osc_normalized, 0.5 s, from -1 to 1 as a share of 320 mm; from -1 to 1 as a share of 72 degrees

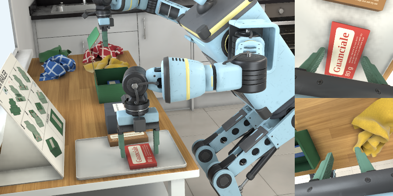R 530 -368 161, 1 1 -100, -1 -100 -1, 50. L 519 531 27, 0 0 -100, -100 1 0, 85. Base. Camera 668 1635 570, -15 -93 -33, -98 18 -5

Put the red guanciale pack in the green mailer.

[0.000, 0.000, 0.000, 0.000, 0.000, 0.000, 0.10, -0.001, 0.001, -0.024, -0.003, -0.001, 0.000, 0.19, 0.000, 0.000, 0.000]
